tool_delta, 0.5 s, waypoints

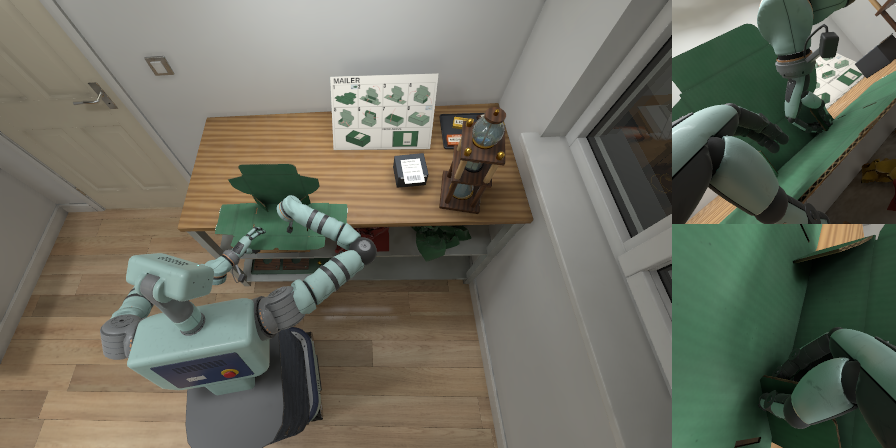R -238 1137 683, 42 85 30, -76 15 63, 0, tips 16 31 104, 19 41 102, 4 41 101. L -377 1122 535, 46 73 50, -34 67 -66, 69, tips 13 4 104, 18 -78 105, 4 -79 105. Base. Camera 2001, -7 88 47, 100 8 0

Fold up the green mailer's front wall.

R505500512501501499500t500525489i499492497 L494459490467510510470t501475500i500515499m500509499 B500500500
